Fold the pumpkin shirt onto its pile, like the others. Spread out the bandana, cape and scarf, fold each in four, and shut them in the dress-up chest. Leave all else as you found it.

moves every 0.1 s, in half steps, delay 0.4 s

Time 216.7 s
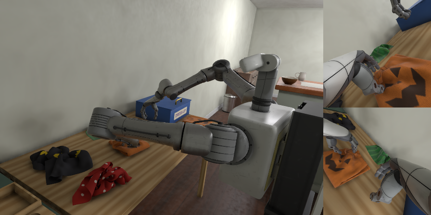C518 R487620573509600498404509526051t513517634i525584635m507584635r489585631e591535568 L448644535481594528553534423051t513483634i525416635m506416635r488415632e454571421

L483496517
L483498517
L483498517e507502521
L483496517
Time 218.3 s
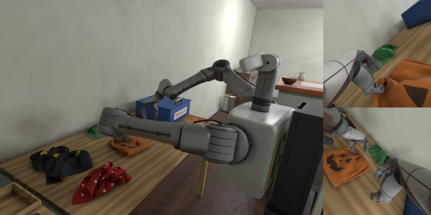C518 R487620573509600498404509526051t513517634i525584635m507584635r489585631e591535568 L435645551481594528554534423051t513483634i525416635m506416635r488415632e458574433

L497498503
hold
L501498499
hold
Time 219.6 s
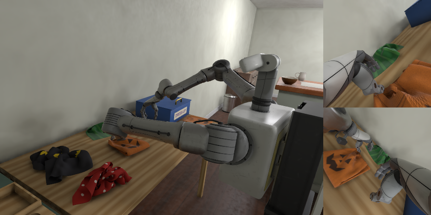C518 R487620573509600498404509526051t513517634i525584635m507584635r489585631e591535568 L427647557481594528554534423051t513483634i525416635m506416635r488415632e462577439

L490452487490506496500
L494462483490504496500
L496470479490504496500e518450515
L497470475490504496500e516456513
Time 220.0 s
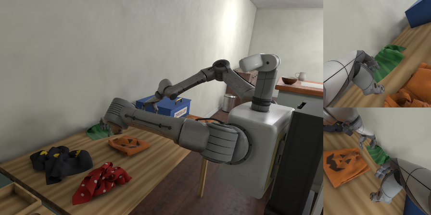C518 R487620573509600498404509526051t513517634i525584635m507584635r489585631e591535568 L422640558485596524551528419051t513483634i525416635m506416635r488415632e464569443

L500474469490504496500e511460506
L504472467490504496500e508462497
L507474462489504497500e499472487
L510478459489506497500e491482477
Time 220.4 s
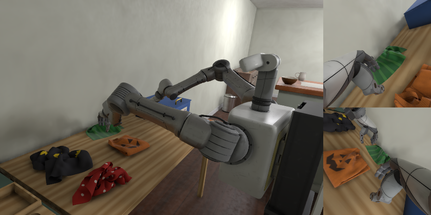C518 R487620574509600498404509526051t513517634i525584635m507584635r489585631e591535568 L421632554490598518549521415051t513483634i525416635m506416635r488415632e466555446

L511478458490506496500e486488469
L512480453489506494500
L514480449490504496500
L517480446490504496500
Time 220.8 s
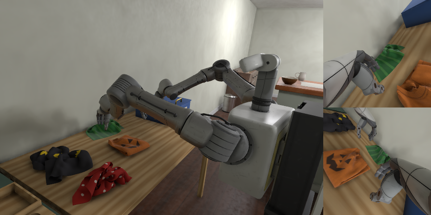C518 R487620573509600498404509526051t513517634i525584635m507584635r489585631e591535568 L421627548493599511546513412051t513483634i525416635m506416635r488415632e467546444

L517482443490504496500
L518486439490506493500
L521488436490506493500
L524488433490504496500
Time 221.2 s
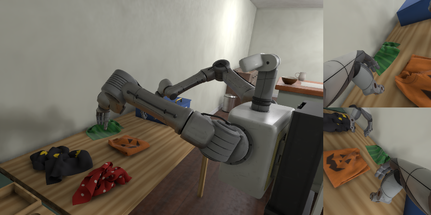C518 R487620573509600498404509526051t513517634i525584635m507584635r489585631e591535568 L423623538496600505543506410051t513483634i525416635m506416635r488415632e464541436

L525492435490504496500e496478459
L524494439491504494500e497482463
L521496448493504496500
L515498459494502497500
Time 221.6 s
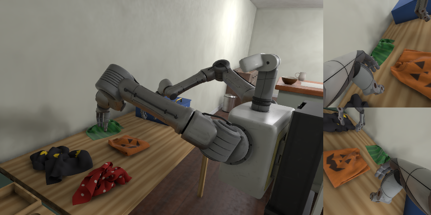C518 R487620573509600498404509526051t513517634i525584635m507584635r489585631e591535568 L427621526500600499540499408051t513483634i525416635m506416635r488415632e462535426

L510498476
hold
hold
hold
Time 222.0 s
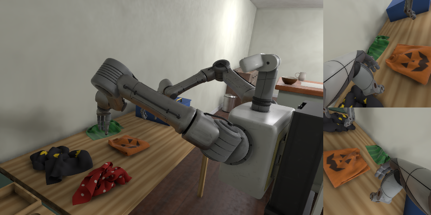C518 R487620573509600498404509526051t513517634i525584635m507584635r489585631e591535568 L431620514502600493537493407051t513483634i525416635m506416635r488415632e461530416

R489498492500494500500
R476498485500490500500
R462502476500486497500
R455504475500482497500e445516482
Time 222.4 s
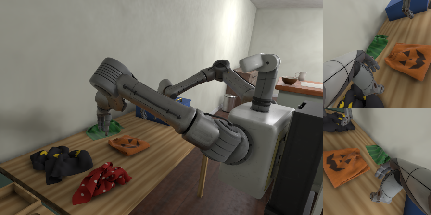C518 R487620573509600498404509526051t513517634i525584635m507584635r489585631e591535568 L432620512503600492537492407051t513483634i525416635m506416635r488415632e461529414

R449508472500478497500
R448510471501476499500
R449514472501474496500
R452518475500474497500
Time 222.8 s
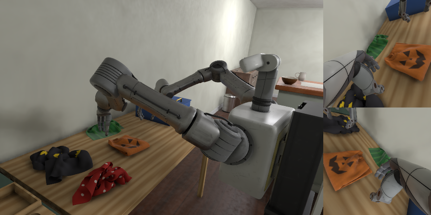C518 R481620570510599498402510518051t513517634i525584635m507584635r489585631e586537567 L432620512503600492537492408051t513483634i525416635m506416635r488415632e461529414

R457520478500476497500
R465524482501476499500
R470526485501474499500
R473528487500474497500
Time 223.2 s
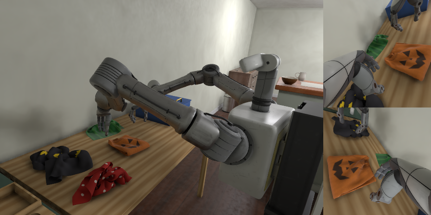C518 R470623565513599501401513500051t513517634i525584635m507584635r489585631e575542563 L432620512503600492537492408051t513483634i525416635m506416635r488415632e461529414

R480530492500476497500
R486530494500476497500
R490532499503476497500
R493538499503476497500
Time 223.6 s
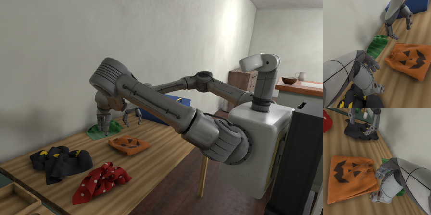C518 R462629561515599503403515482051t513517634i525584635m507584635r489585631e565552559 L432620512503600492537492408051t513483634i525416635m506416635r488415632e461529414

R497542500501476496500
R499542501501480496500e459544462
R501538501503484497500
R503526500501488499500
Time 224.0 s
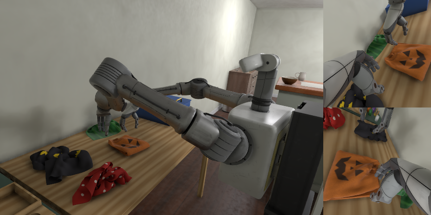C518 R458636561517598507408518465051t513517634i525584635m507584635r489585631e558562554 L432620512503600492537492408051t513483634i525416635m506416635r488415632e461529414

R506514500 L504498499
hold
R504498499501500501500
R504496499
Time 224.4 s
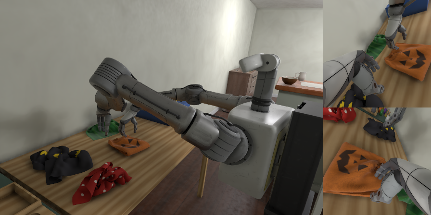C518 R458645561518598510414521453051t513517634i525584635m507584635r489585631e552570549 L432620512503600492537492408051t513483634i525416635m506416635r488415632e461529414

hold
hold
hold
R506496497
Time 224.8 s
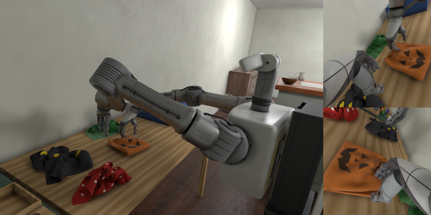C518 R458646561518598510415521451051t513517634i525584635m507584635r489585631e551572548 L432620512503600492537492408051t513483634i525416635m506416635r488415632e461529414

hold
hold
R506498497
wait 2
R504502499
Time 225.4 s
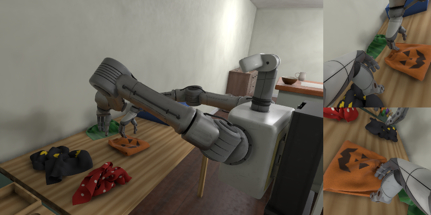C518 R458646561518598510415521451051t513517634i525584635m507584635r489585631e551572548 L432620512503600492537492408051t513483634i525416635m506416635r488415632e461529414

R504506499
R506510500
R506512500
R508510500501500499500
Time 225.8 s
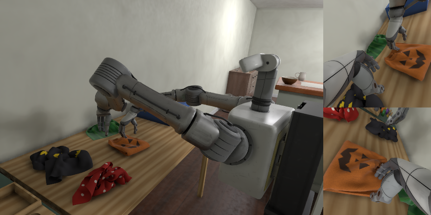C518 R458646561518598510415521451051t513517634i525584635m507584635r489585631e552572548 L432620512503600492537492408051t513483634i525416635m506416635r488415632e461529414

R508508500
R508504503
R511500506
R513498510
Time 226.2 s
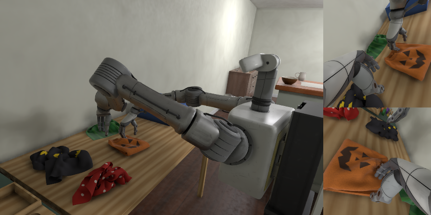C518 R458648562518598510415521451051t513517634i525584635m507584635r489585631e551573548 L432620512503600492537492408051t513483634i525416635m506416635r488415632e461529414

R514498511
R516498513
R516498513
R514498511
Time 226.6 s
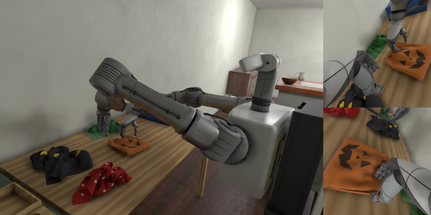C518 R459649562519598511415521451051t513517634i525584635m507584635r489585631e552574548 L432620512503600492537492407051t513483634i525416635m506416635r488415632e461529414

R511498508
hold
hold
Ri501500500
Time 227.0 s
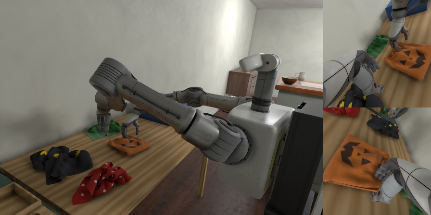C518 R461650565519598511415521451051t513517634i525584635m507584635r489585631e554574550 L432620512503600492537492408051t513483634i525416635m506416635r488415632e461529414

Ri501500501
R506496497
R507486499499502501500 L508500500
R510470501499504501500i500499500 L514500500
R513454501500506503500e513468515 L520502500501500501500
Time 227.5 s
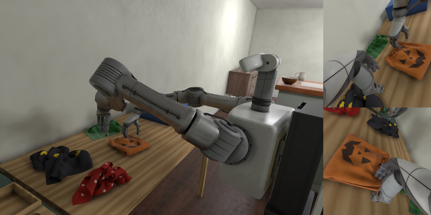C518 R462650567519598511415521451051t513517634i525584635m507584635r489585631e554574551 L432620512503600492537492408051t513483634i525416635m506416635r488415632e461529414

R516444501499508504500 L525504500503498503500
R518446501497510506500 L531506503504498501500
R520456497496512504500 L534508503504498501500
R521472493497516506500 L535510504
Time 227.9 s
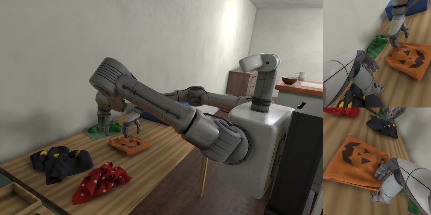C518 R463647567518598510415521452051t513517634i526584636m507584635r489585631e556572553 L433620512503600492537492408051t513483634i525416635m506416635r488415632e461529414

R524484487499522507500 L537512503
R527492481499526507500 L540512503503498500500
R530492476499526507500e534458517 L540512503e494514506
R534494472499524507500 L537514503503498500500e494516509
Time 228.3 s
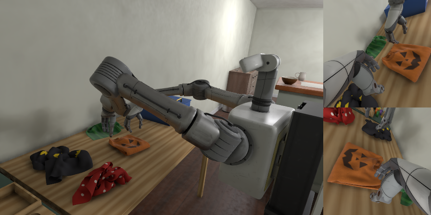C518 R465637567516598508411517458051t513517634i525584636m507584635r489585631e563563559 L438622513502600495538494408051t513483634i525416635m506416635r488415632e461528414

R537494469499524507500 L538514504
R537498466499526507500 L538516504501500501500
R537496463499526507500 L538516504503500500500
R535498462497526508500 L535518504503498500500
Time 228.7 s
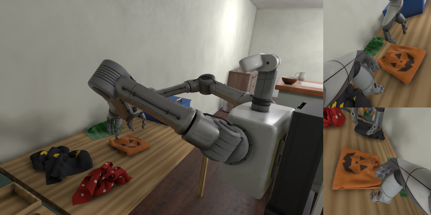C518 R470635563512599505404513475051t513517634i525584636m507584635r489585631e572555564 L446624514501600496540496408051t513483634i525416635m506416635r488415632e460530413

R534498463497526508500 L534520505503498500500
R530500464499526507500e524516515 L530522507
R522500466499526507500 L528524506501498501500
R515504467499522507500 L525528506503500503500
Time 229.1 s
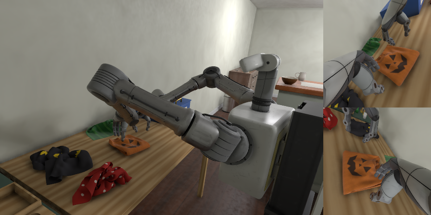C518 R477634557507600503401507492051t513517634i525584636m507584635r489585631e579545566 L453628515501600497540497408051t513483634i525416635m506416635r488415632e459534413

R511512469497520506500 L521532507504500501500
R506526472499516504500 L517536506504500501500
R500540472500512506500 L513540504504500501500
R498544476501508504500 L510536504504500501500e494538511
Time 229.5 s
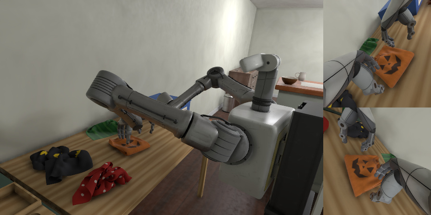C518 R483634549502600501401502511051t513517634i525584636m507584635r489585631e586547569 L459633516500600499542499409051t513483634i525416635m506416635r488415632e457540415

R498538482500506503500 L508530503
R500522489 L506518500503500500500
hold
hold
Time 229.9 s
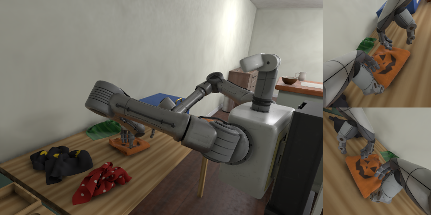C518 R484639543498600500403498523051t513517634i525584636m507584635r489585631e586556571 L463640518499600501542502409051t513483634i525416635m506416635r488415632e455549417

hold
hold
hold
R500498500
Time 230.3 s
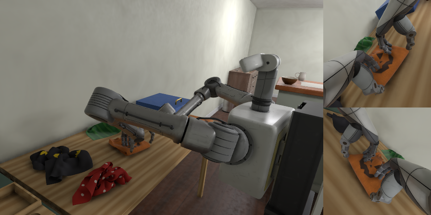C518 R483645541497600500404497526051t513517634i525584636m507584635r489585631e584562571 L464645519499600503542503409051t513483634i525416635m506416635r488415632e455553417

R499498501
hold
hold
hold
R504506496501504501500 L503504500
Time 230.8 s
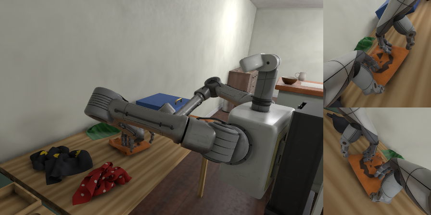C518 R483645541496600500403497526051t513517634i525584636m507584635r489585631e584562571 L464645518499600503542503409051t513483634i525416635m506416635r488415632e454553417

R506512494501506501500 L503512500500498500500
R506516494 L503516500501496501500
R506516497500504500500 L503514500
R507516496500506500500e490510496 L504516499
R506514494501506501500e490510496 L504514499500498500500
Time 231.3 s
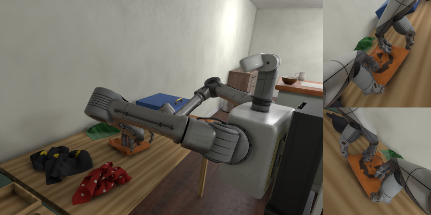C518 R483645541496600501404496527051t513517634i525584636m507584635r489585631e584563571 L464645519499600503542503409051t513483634i525416635m506416635r488415632e454553417

R506514494501504501500e496518499 L503514500500496500500
R507516496500504500500 L503516500
R506508497500504500500 L503508500
R503502497i499500499
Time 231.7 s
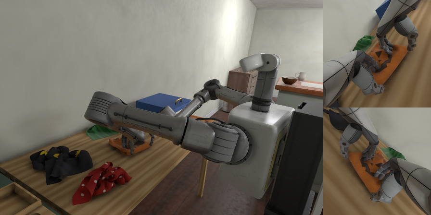C518 R484649541496600501405496531051t513517634i525584636m507584635r489585631e584565571 L464649519498600503543504410051t513483634i525416635m506416635r488415632e454557418

hold
hold
Ri500501500 L503500500
R501500499 L503502500
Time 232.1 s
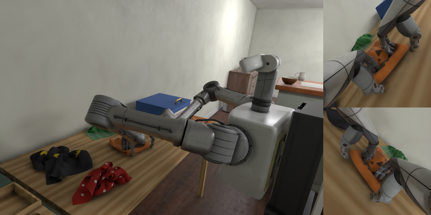C518 R484652540496600502406495533051t513517634i525584636m507584635r489585631e583568571 L464652519498600503545504411051t513483634i525416635m506416635r488415632e454560419

R501502499 L501504499
Rm499499500 L501506499
R500502500 L501506499
R500502500 L501506499
R501504499i500500501
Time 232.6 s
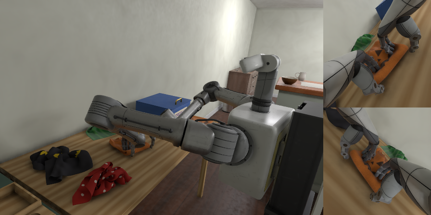C518 R485652540496600502406495534051t513517634i525584635m507585635r489585631e583569571 L464652519498600504545504411051t513483634i525416635m506416635r488415632e454560419

hold
Rm500499501
R501504501 L501506499m501500501
hold
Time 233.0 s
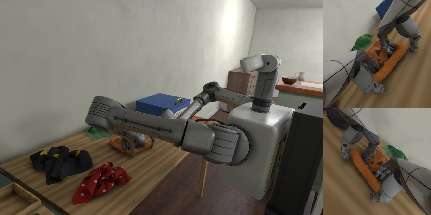C518 R484652540495600502406495534051t513517634i525584635m506584635r489585631e583569571 L464652519498600504545505411051t513483634i525416635m506416635r488415632e454561418

Rm501500500
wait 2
Rt500503500i500496499m500497500r500497500 Lt501497500i500503500m500503500r500503500
R500504500t501505501i500494500m500495500r500495500 L501506501t501495500i500505500m500506500r500505500
R496504501i500494500r500495500 L499506504t501495500r500505500
R496502501t501504500i500495500m500495500r500495500 L499504504t501495500i500505500m500506500r500505500
R497502500t501505500i500494500m500495500r500495500 L500504503t501496500i500504500m500506500r500505500
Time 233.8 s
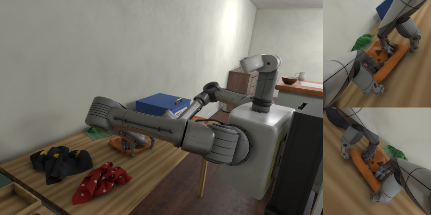C518 R484653540495600502406495534051t513517634i525584636m507584635r489585631e583570571 L464652519498600504545505411050t513483634i525416635m507416636r488415632e454561418

R497504500t501505500i500494500m500495500r500495500 L500506503t501496500i500504500m500505500r500505500
R496504501i500494500m500495500r500495500 L497506503t501496500i500504500m500506500r500506500
R496504501t501504500i500493499m500495500r500494500 L497506503t501496500i501504500m500506500r500506500
R497504500t501505500i500493500r500494500 L499506504t501496500i500503501m500506500r500506500
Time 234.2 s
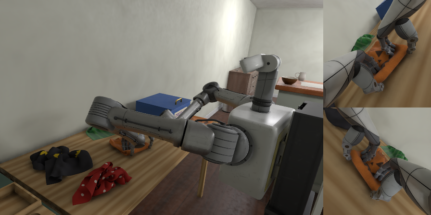C518 R483653540495600502406495534039t514523634i525578636m507578635r489579632e582570571 L464652520498600504545505411038t514477634i524421635m507423636r489422632e454561419

R497504500t501505500i500494500m500496501r500494500 L499506504t501495500i500503501m500506500r500506500
R497504500t501505500i500494500m500496501r500494500 L500506503t501495500i500504501m500506500r500506500
Rt501505500i500492499m500495500r500494500 Lt501495500i500505500m500506500r500506500
Rt501505500i500493499m500495500r500494500 Lt501495500i500506500m500506500r500506500
